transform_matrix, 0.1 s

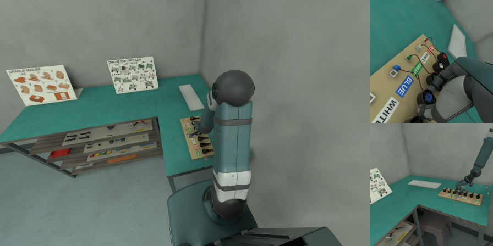R 506 -67 29, 1 -10 -100, 100 -4 1, 14, tips 15 26 124, 15 67 126, 6 44 67. Base. Head -14 49. Camera 16 154 746, 64 -16 -75, -25 -97 0
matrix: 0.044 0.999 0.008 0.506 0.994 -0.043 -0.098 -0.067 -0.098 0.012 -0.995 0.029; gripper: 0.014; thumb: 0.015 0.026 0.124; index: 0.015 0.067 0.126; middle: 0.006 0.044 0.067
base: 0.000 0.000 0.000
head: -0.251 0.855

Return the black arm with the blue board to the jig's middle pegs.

matrix: 0.044 0.999 0.008 0.506 0.994 -0.043 -0.097 -0.067 -0.097 0.012 -0.995 0.029; thumb: 0.015 0.025 0.124; index: 0.015 0.068 0.126; middle: 0.006 0.044 0.066
